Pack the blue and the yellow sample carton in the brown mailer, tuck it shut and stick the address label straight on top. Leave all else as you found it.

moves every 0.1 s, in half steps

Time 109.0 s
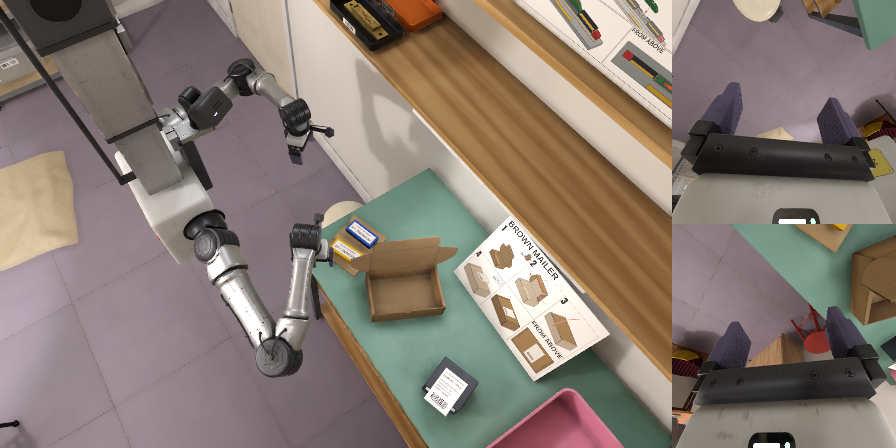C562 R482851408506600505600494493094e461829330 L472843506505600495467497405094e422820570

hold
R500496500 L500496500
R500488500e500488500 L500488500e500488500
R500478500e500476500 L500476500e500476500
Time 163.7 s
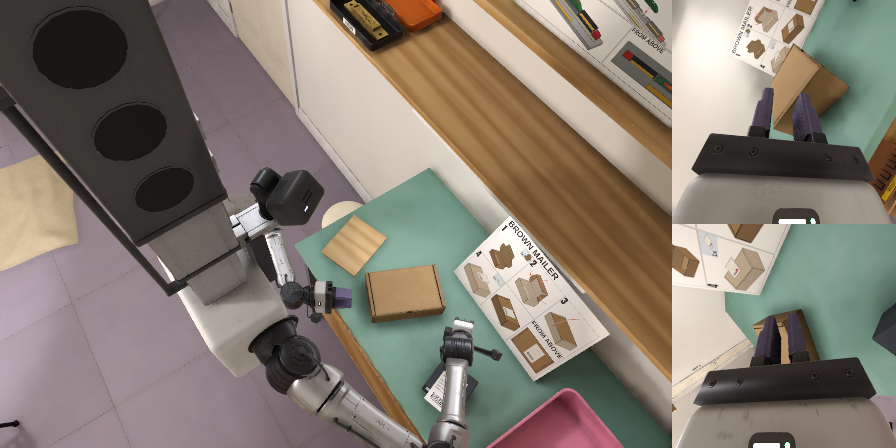C562 R591863355532576557483564425012e546798259 L510869383600502491494593463027e436856463

B500537425
B498536426
B496534430
B495530436
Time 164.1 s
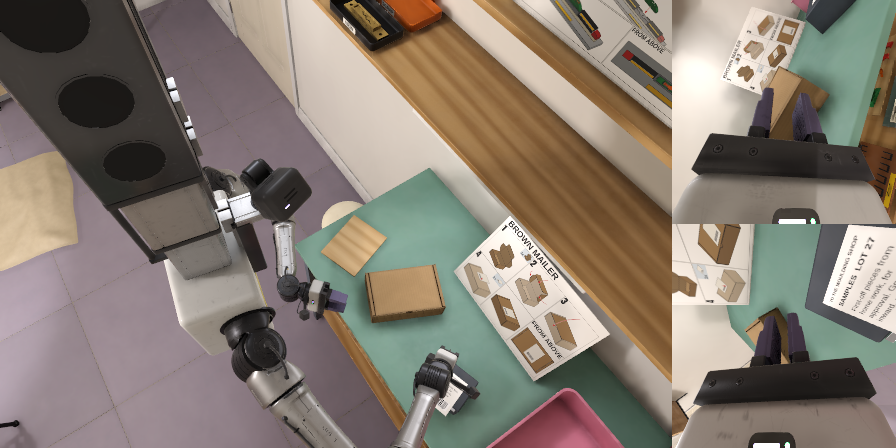C562 R578863334544576549467564430012e513798249 L505869379595502469486593465027e451856473

R500500498 B494526444
B494521454
B495515465
B497509477
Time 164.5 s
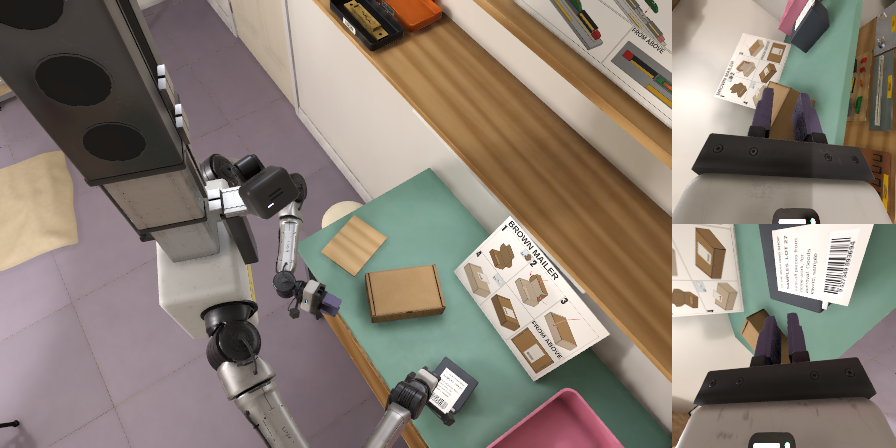C562 R565863320550576542457564436012e489798246 L499869375590503456481593468027e460856476

B499504490
hold
hold
hold
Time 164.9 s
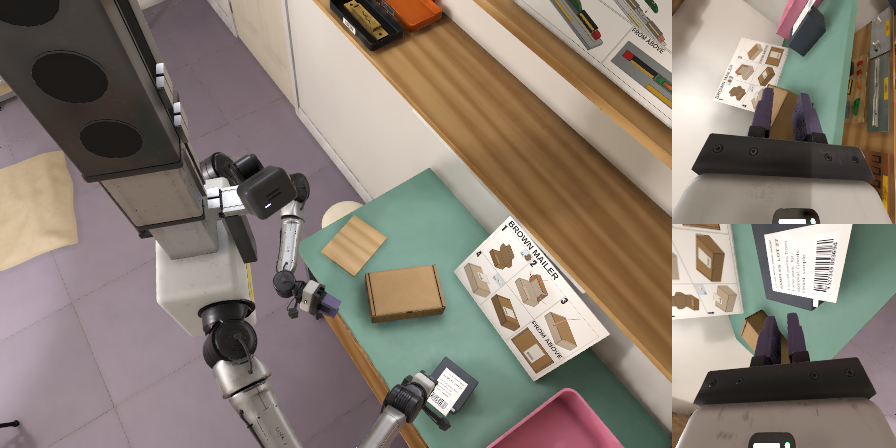C562 R564863318551576541456564437012e486798246 L499869375589503454481593468027e461856477

hold
hold
R490500503512500497507
R480502502524500496516
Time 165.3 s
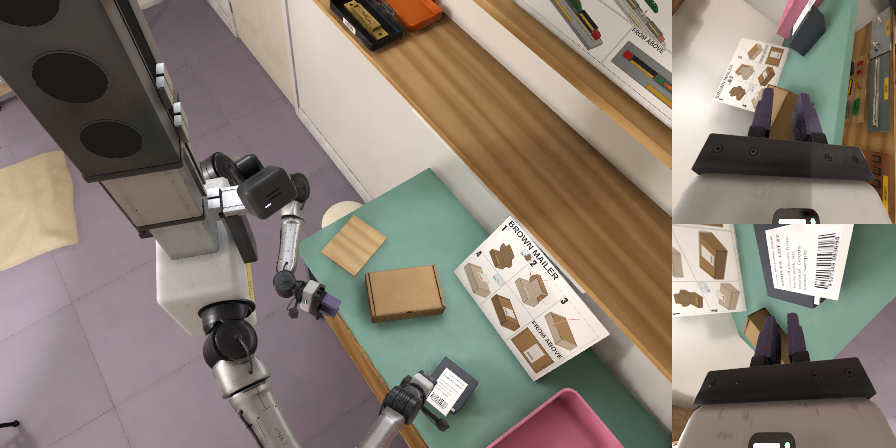C562 R562863319552572545457568441013e485798245 L499869375589503454481593468027e461856477

R475512490529500493500
R480522474525502486519
R490532461520502482500
R499536452514502479500
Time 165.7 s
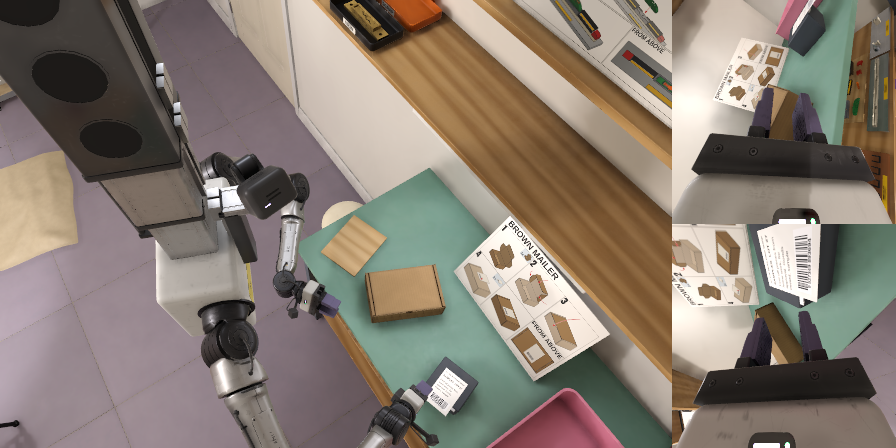C562 R559868312559558556464581454036e478799242 L499869375589503454481593468027e461856477

R503538448512502477503
R501536448514504477500
R499530448518506478500
R500524454524508480500
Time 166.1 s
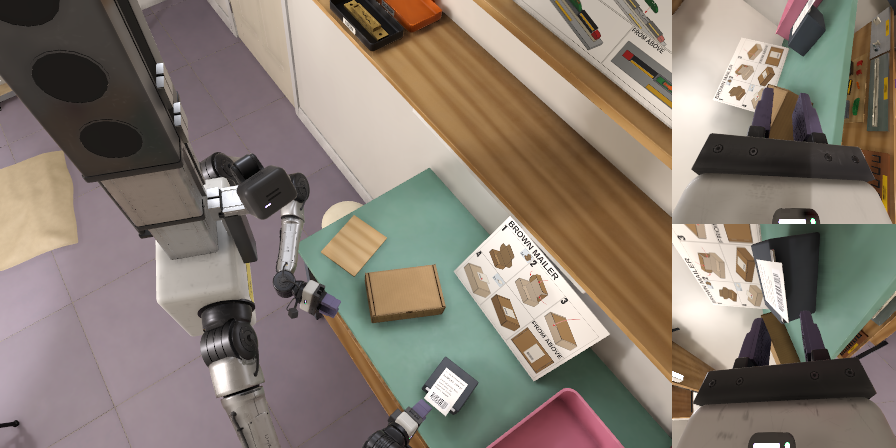C562 R559876301570540560478591466039e471807241 L499869375589503454481593468027e461856477

R501516466528510483500
R509510487523508486500
R519508508517506490500
R521504514
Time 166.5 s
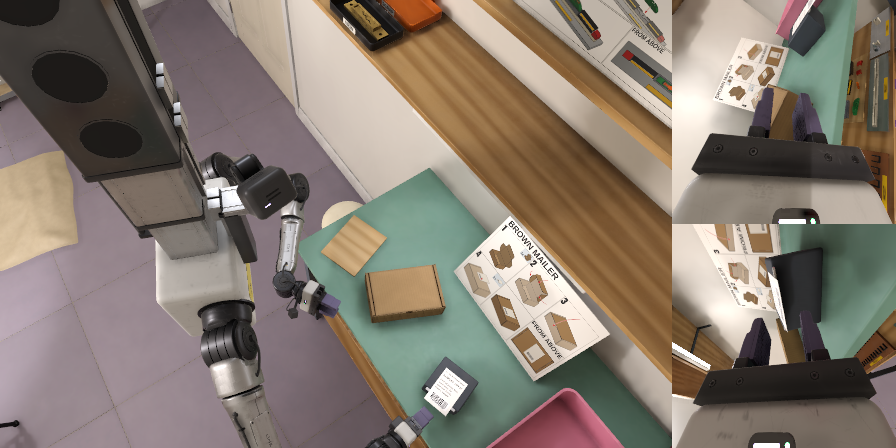C562 R561878300576523561485597482039e470813243 L499869375589503454481593468027e461856477

R511502509504502498500
R504500502
hold
hold
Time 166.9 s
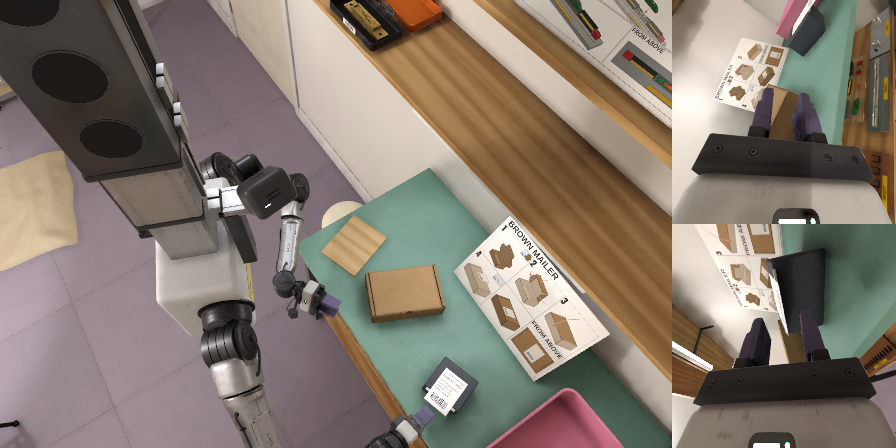C562 R562878300576522561485597483039e471815244 L499869375589503454481593468027e461856477

hold
hold
R500500498
hold
hold
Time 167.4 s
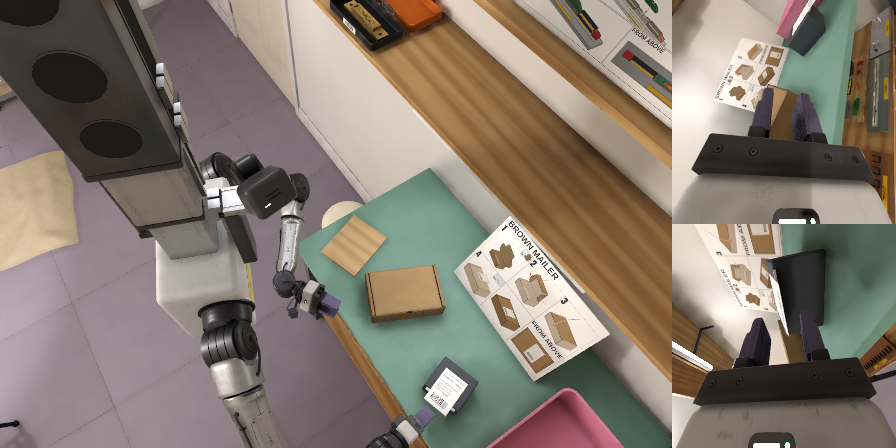C562 R562878300576522561485597483039e471815244 L499869375589503454481593468027e461856477

R519502514500498500497
R537504530500498500491
R541504534
R532504527
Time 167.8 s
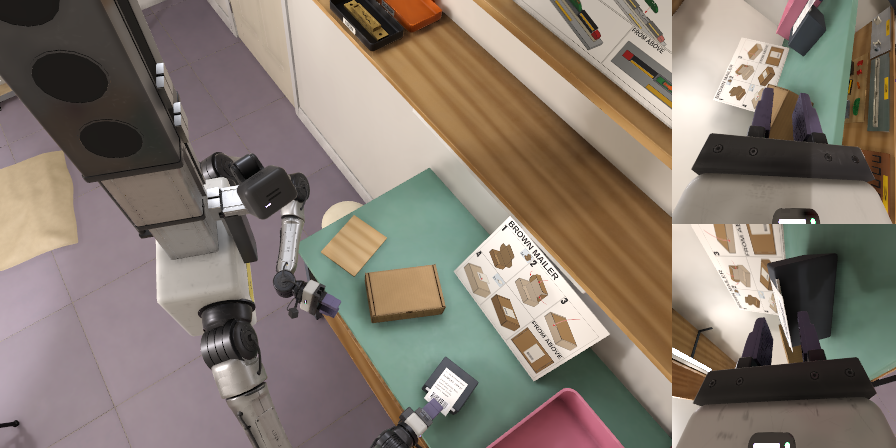C562 R570879306575522562485597483030e476818248 L499869375589503454481593468027e461856477

R515504513
hold
hold
R500500500500500500470
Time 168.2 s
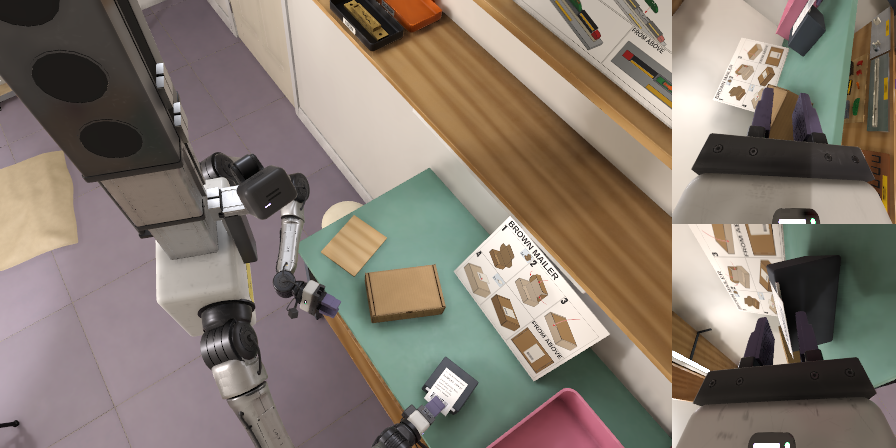C562 R571879307575522562485597483025e477820249 L499869375589503454481593468027e461856477

hold
hold
hold
hold
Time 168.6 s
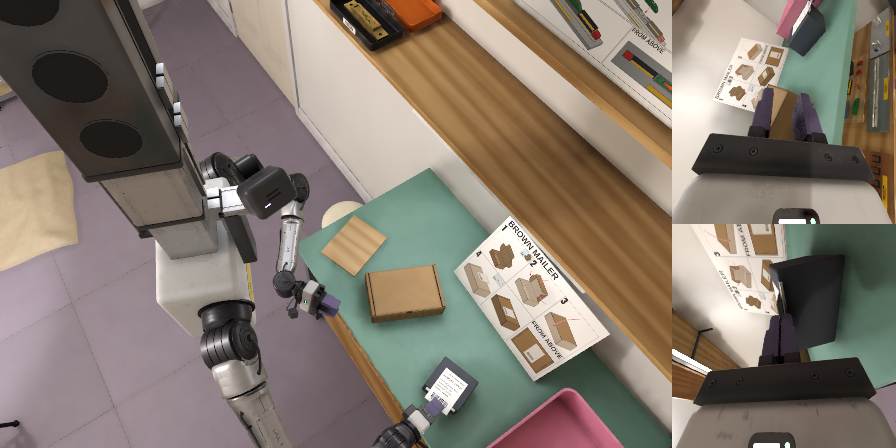C562 R571878307576522562486598483000e477819249 L499869375589503454481593468027e461856477

hold
hold
hold
R494492497 L508496505493494507497
R490476497498498502500 L517494510486488517495
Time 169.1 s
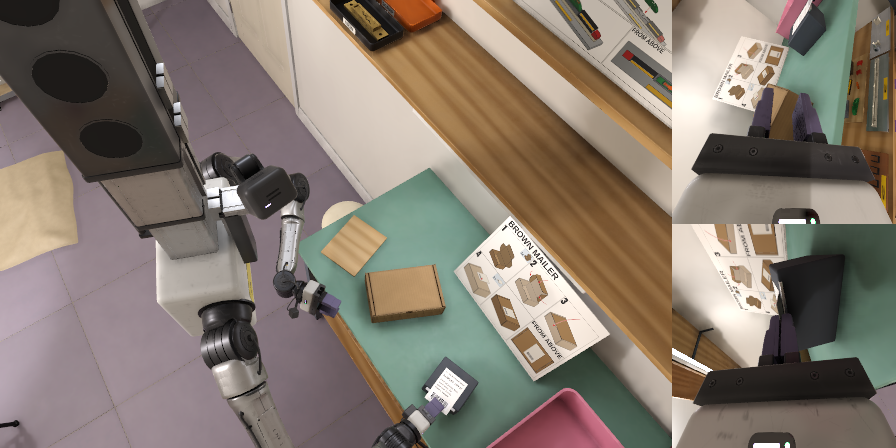C562 R571878307576522562486598483000e477819249 L500869375590504456479592466027e461856477

R486460501498496502500 L525490512482484522500
R487452509498494500500 L531488515482484524500
R492454525498494500500 L538486520481484526500
R494462540498492500500 L542486524479482526495
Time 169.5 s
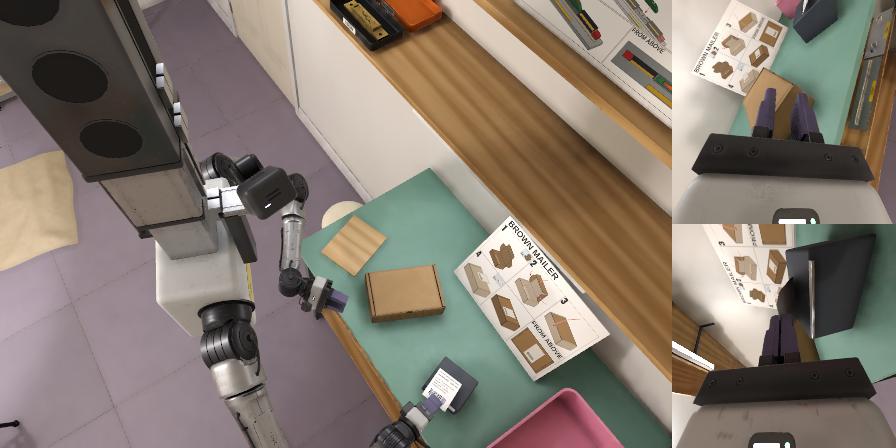C562 R568868309573523564486597482000e475813245 L507867378593515465468581451022e461856476

R495472554500490500500 L540486526479482526500
R496482562500490500500 L540488524480482524497
R498488568498490500500 L542488526482482524500
R497490570498488500500 L542488528481482526497
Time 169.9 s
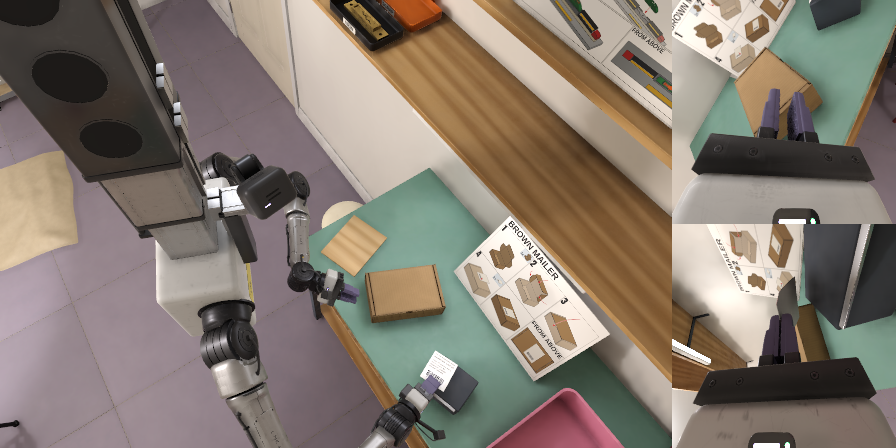C562 R567864322568524569487597480000e478814247 L516864384592528475462565435014e462856477

R495492570498486500500 L540488528479484526500
R494490568498484500500 L540490528480484524500
R492490568496484500500 L541490530482482524500
R490488567496482500500 L541492530481482526500
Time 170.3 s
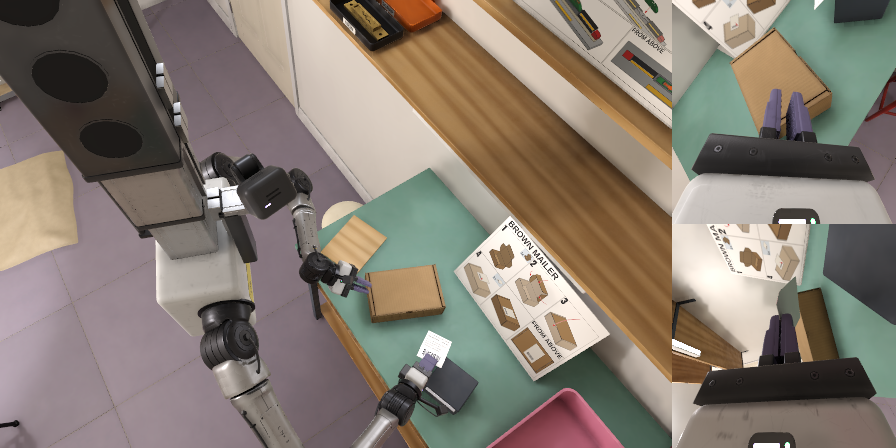C562 R566862337560525576490597476000e484815251 L524862390588543481460547421011e464854478

R488486567496480500500 L539492530481482526500
R488484565496480500500 L539492532481482526497
R486484567494480499500 L539492530479482526500
R486482567494478499500 L539494530482482524496
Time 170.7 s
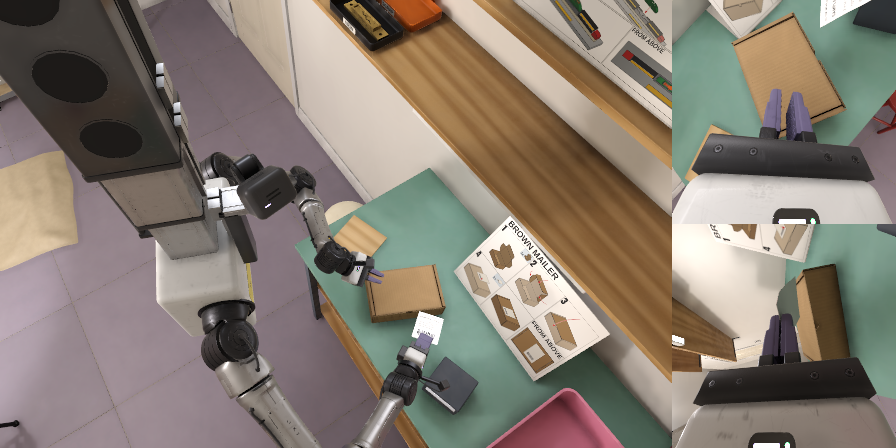C562 R563858352549527583494596472000e494810256 L533860397581557485464526410011e467851478

R488482567496478502500 L540494528482482524500
R490484565496478502500 L542492526481482526500
R490486565494478501500 L542492524481482526500
R492484566494478501500 L542492524484482525495
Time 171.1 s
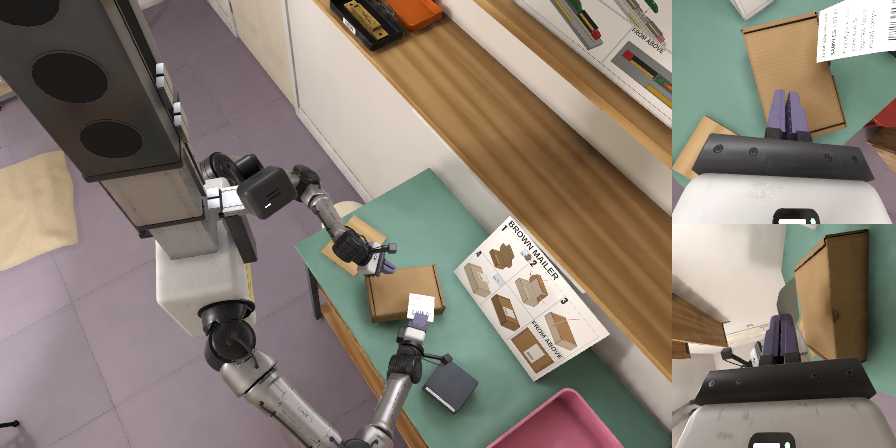C562 R560855366534531589499595468000e506802264 L542858403570570486474507404004e471849478

R494486566494478501500 L540492520484480525500
R496490566494478503500 L542490518483480527500
R498496564493478505500 L543490516483480527500
R498502558494480503500 L543492514484478525500
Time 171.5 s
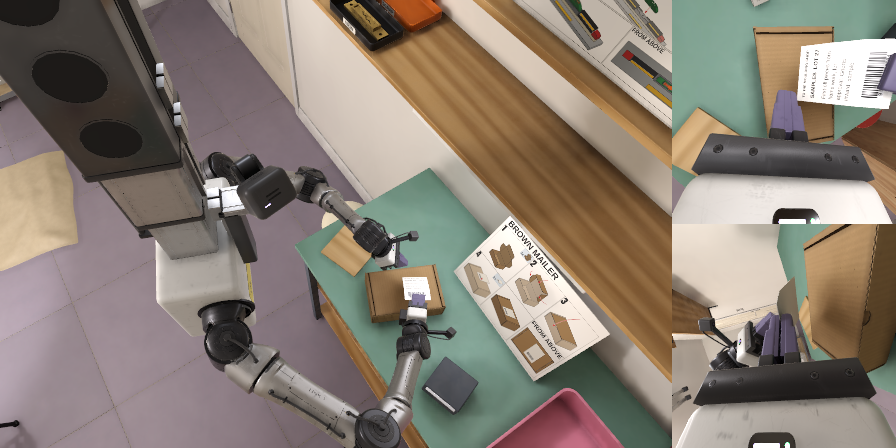C562 R559853380518536592502593464000e519791278 L551857407557581486489491401000e477846474

R497512548494484503500 L541496510484478525500
R499518536496486504500 L537502508486480525500
R500520522498490502500 L528508505488484519500
R501520512 L516516502491488513500
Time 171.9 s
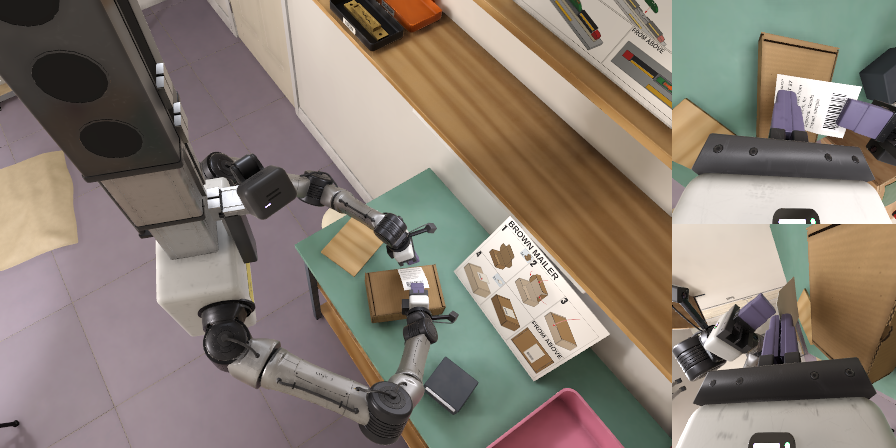C562 R560856389507539592505592461000e525788290 L560857409544588484506479402000e483843469

R498516504498498502500 L506514501495492508500
R498508502 L502508500498496504500
hold
hold
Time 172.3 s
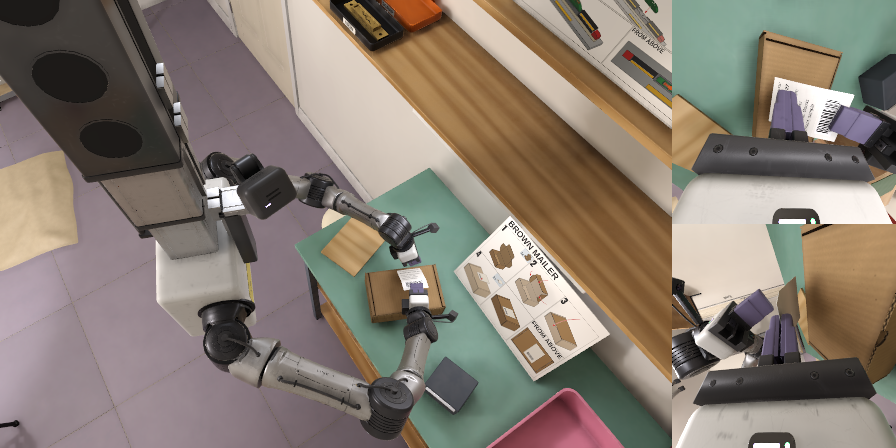C562 R559858389506539592504592460000e526788291 L561859409541590484511477403000e483843467

hold
R498520498
R498540496500500498500e494540497
R499544494
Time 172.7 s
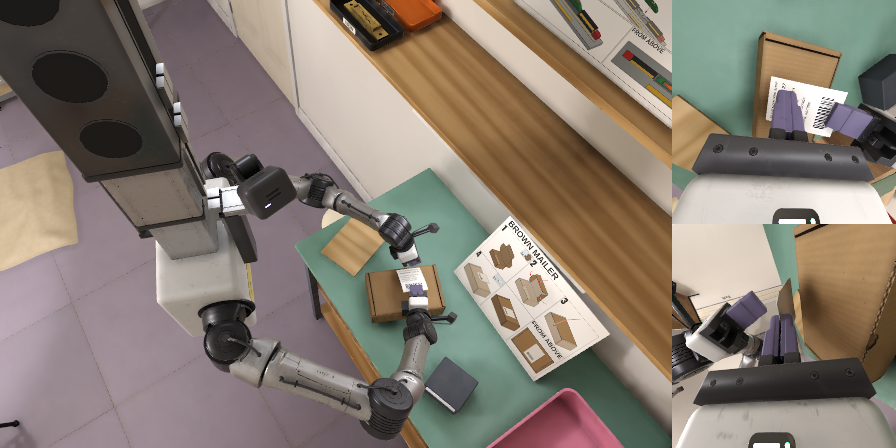C562 R559862389506539592505592460000e525792291 L561859409542589484511477403000e483843467

R499540488500502500500 L498504498
R501532486 L501526492
R501528486 L501554486e486520483
R501524488 L500570484500500502500e482526478
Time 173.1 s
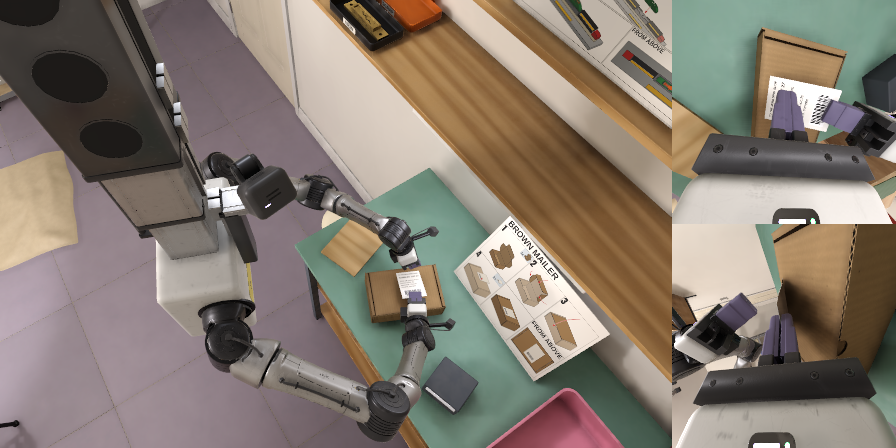C562 R559870386507539592505592460000e524798291 L561865407541590484511477403000e481846466

R501524490 L499570486
R503522494 L501556494
R500520496 L500536498
R500512496 L500518500
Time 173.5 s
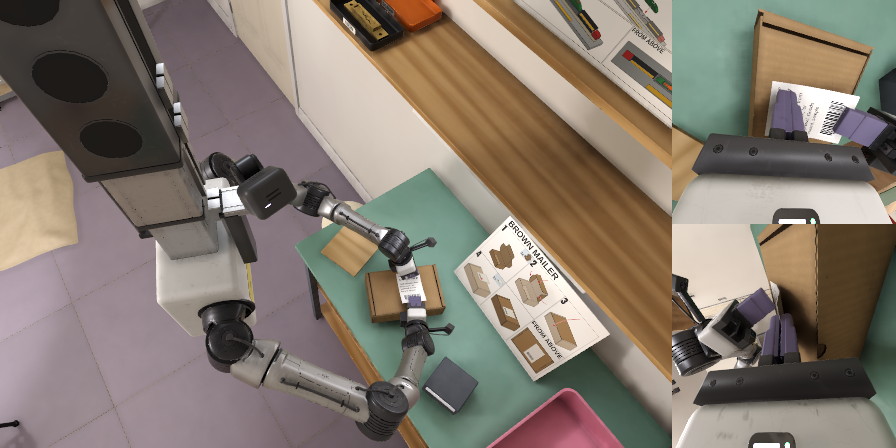C562 R559875385507539592505592460000e524801292 L561877405541590484511477403000e479849463

R500504498
L498506500
hold
R500498498500500500514
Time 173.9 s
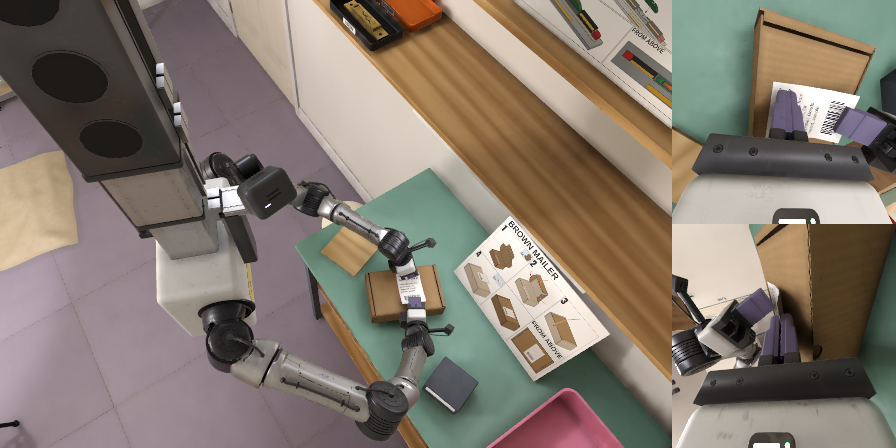C562 R559875385507539592505592460000e524801292 L561877405541590484511477403000e479849463

hold
hold
hold
R498498498
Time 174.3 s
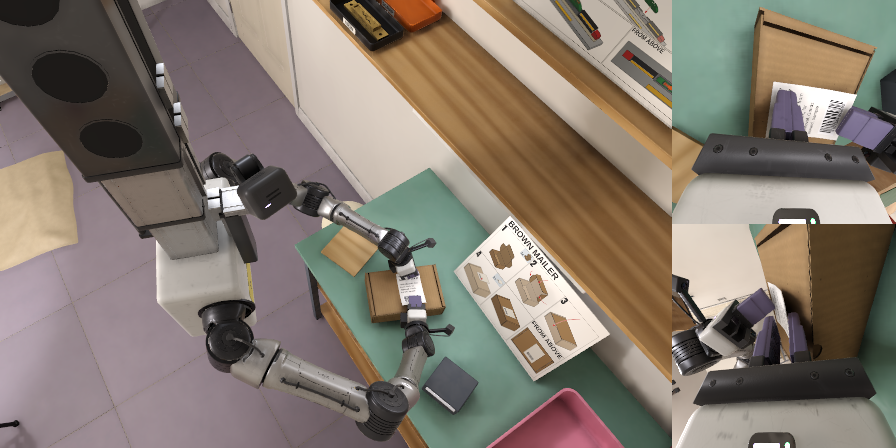C562 R560875384507539592505592460014e524801292 L561877405541590484511477403000e479849463

R498490482
R493482465
R483482464
R468486477
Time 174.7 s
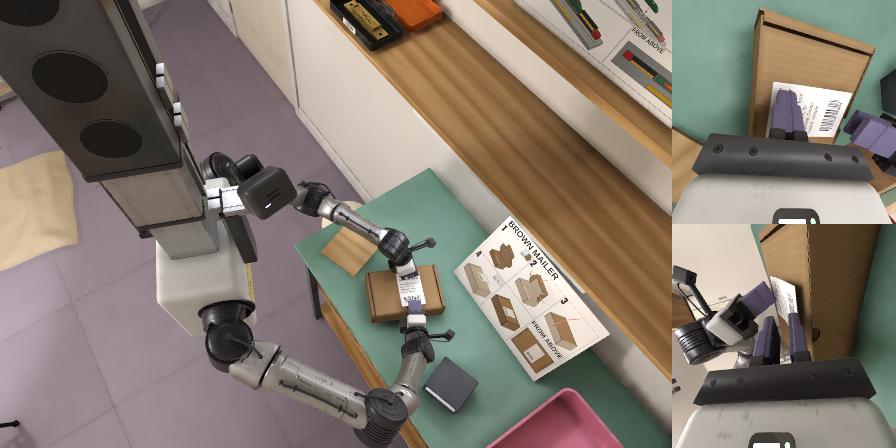C562 R558872379507539592505592460014e522798286 L561877405541590484511477403000e479849463

R452492493
R443500507
R457516512
R477528512
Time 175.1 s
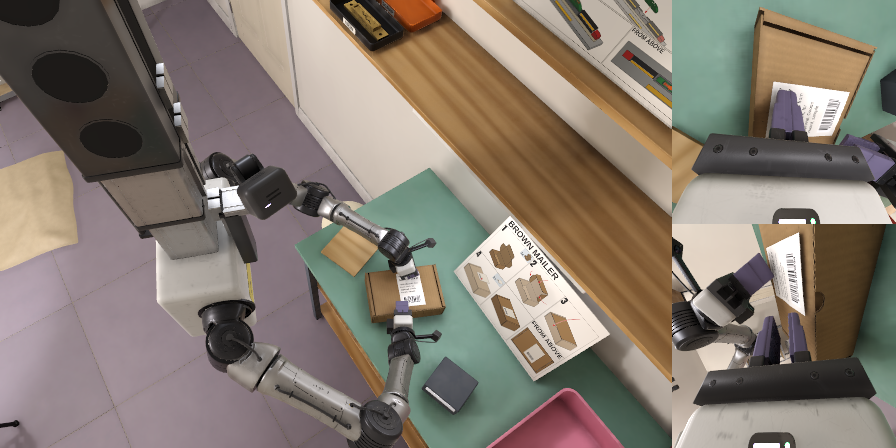C562 R548872379507539592505592460014e519800281 L561877405541590484511477403000e479849463

R491530507
R496526502 L498504498
R498516500 L502504484
L503504468
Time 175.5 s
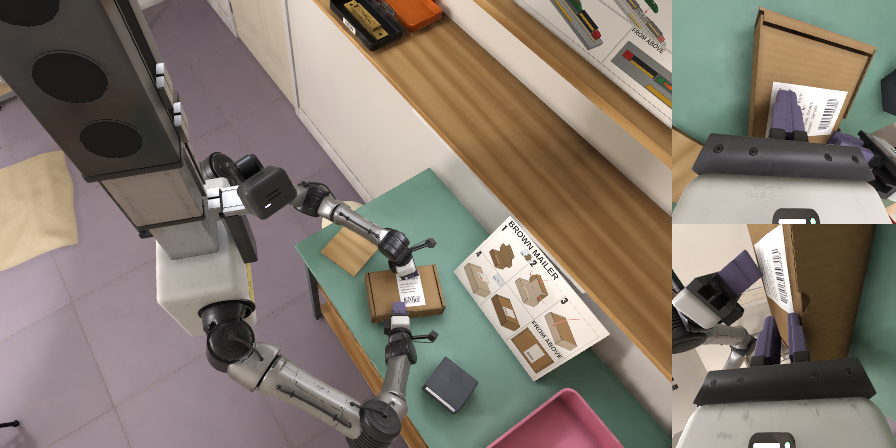C562 R547877380507539592504592461013e519804282 L561877405541590484511478403000e479849462

L502506454
R498508500 L502504454
L503506452
L503506452
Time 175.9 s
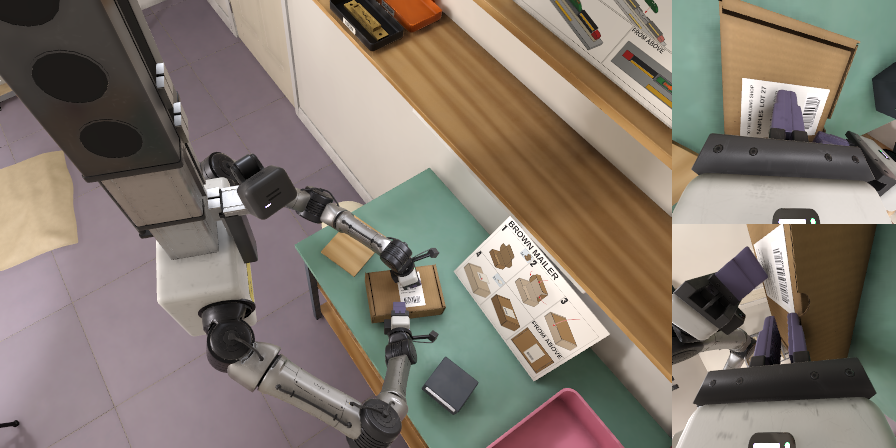C562 R547877380507539592504592461013e519804282 L562877396541590484511478403000e482848456

L502504454
L503506452
L504506454
L502504458
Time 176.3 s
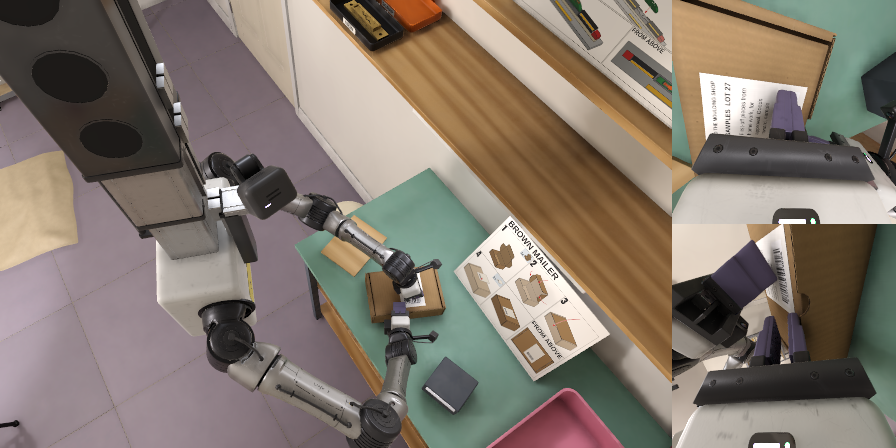C562 R547877380507539592504592461013e519804282 L563878387541590484511478403000e484847449

L499504470
hold
hold
hold
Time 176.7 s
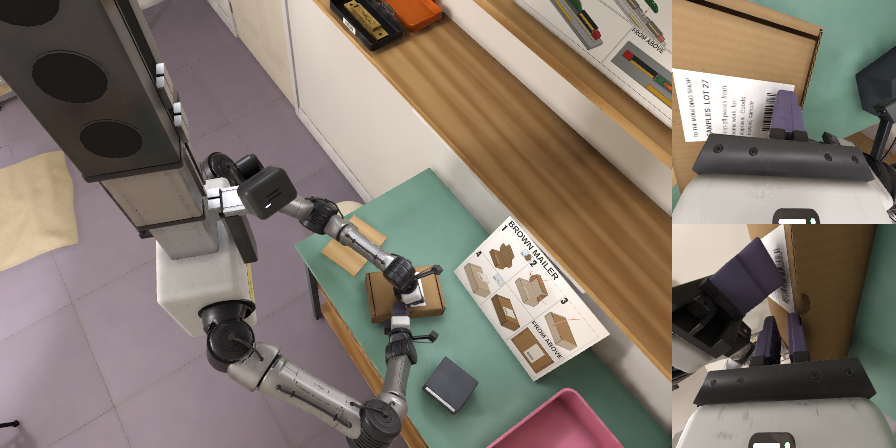C562 R547877380507539592504592461013e519804282 L563878383541590484511478403000e485847446

R498490496498500500505 L498480504498500500510
R499472490498500500515e496480482 L497458510498500500522e503494508
R502454482 L500444516e507490513
R504446478500500498525 L500442518500500500535e509488515
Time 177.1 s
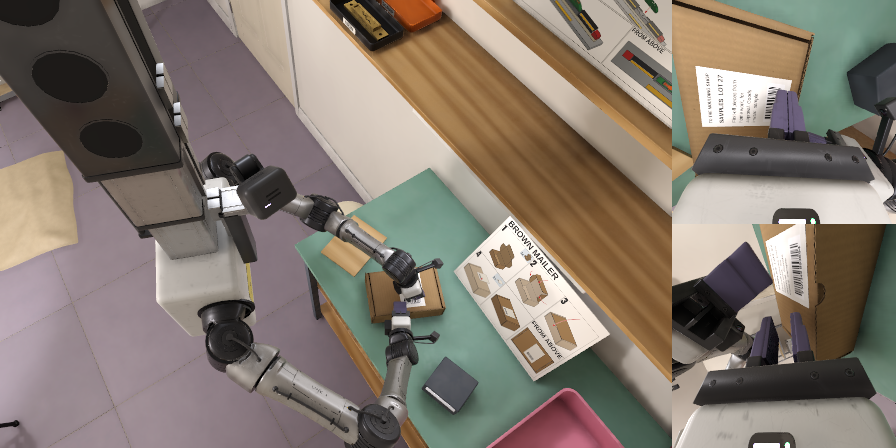C562 R547870377507540592504592460023e518799279 L563869386541590483511477403004e486846448

R504448476 L500440522
R502452478500500500523 L498444522500500500540
R500456478 L498446522
R502458476500500500513 L498446522500500500532
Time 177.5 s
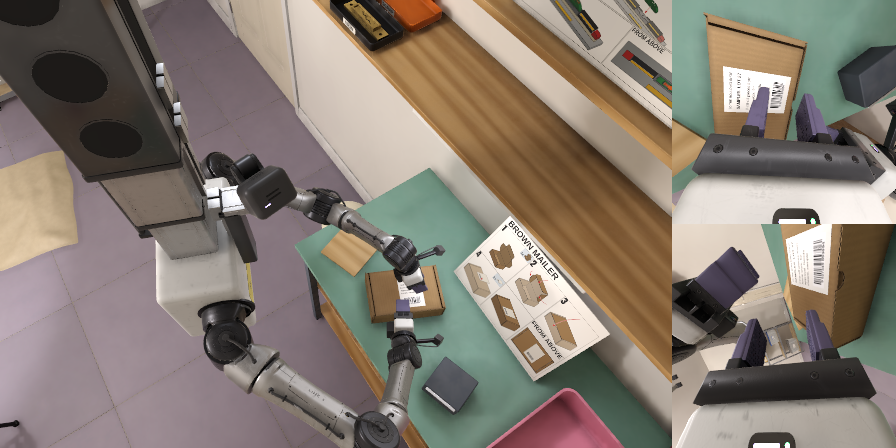C562 R548859372507540592505592460055e516790274 L562856390541590483511477403040e488842452

R504462478 L498450520
R502468484 L498458516500500500516
R501478490 L499474510
R500490496 L499488506
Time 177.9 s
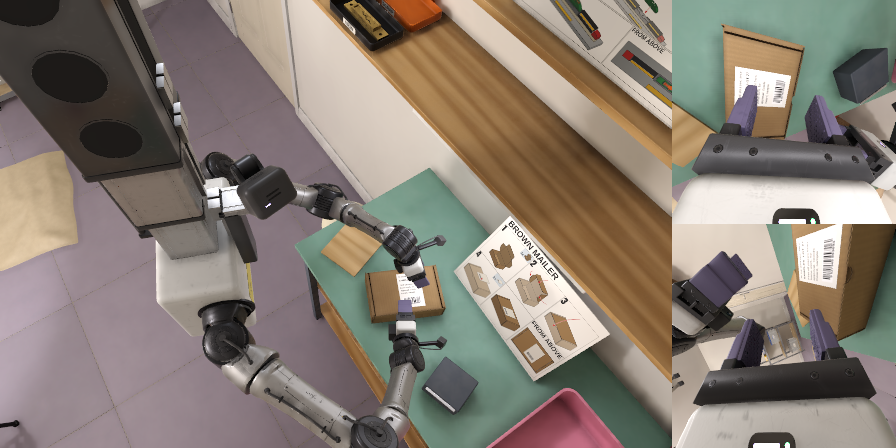C562 R548853369507540592505592460059e515783271 L562848393541590483511477403060e490839455

R500496498
L500498502
hold
hold
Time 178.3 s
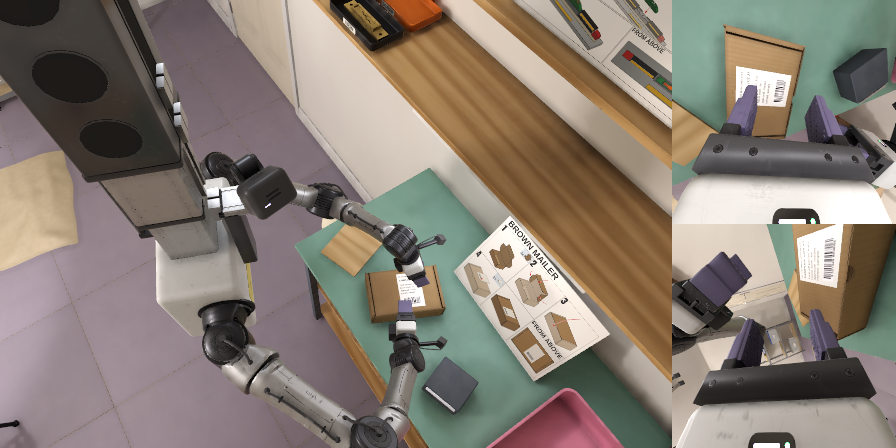C562 R548853369507539592505592460059e515782271 L562848394541590483511477403060e490839455

hold
hold
hold
hold
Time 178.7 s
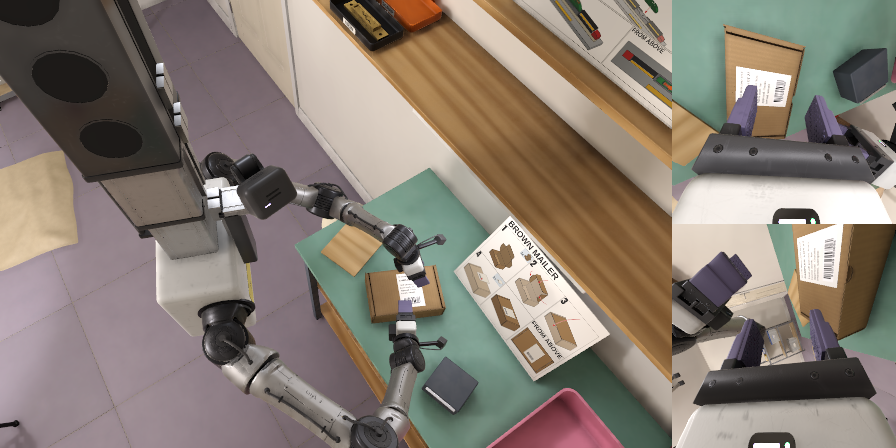C562 R548853369507539592505592460059e515782271 L562848394541590483511477403060e490839455

hold
hold
hold
hold
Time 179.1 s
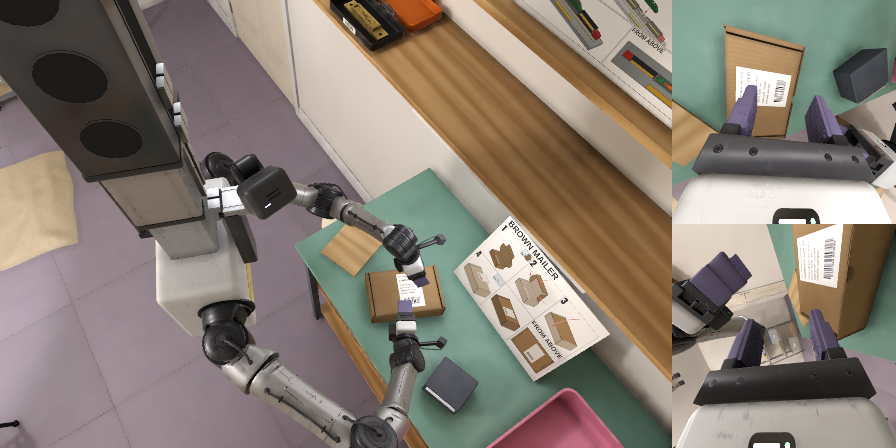C562 R548853369507539592505592460059e515782271 L562848394541590483511477403060e490839455

done
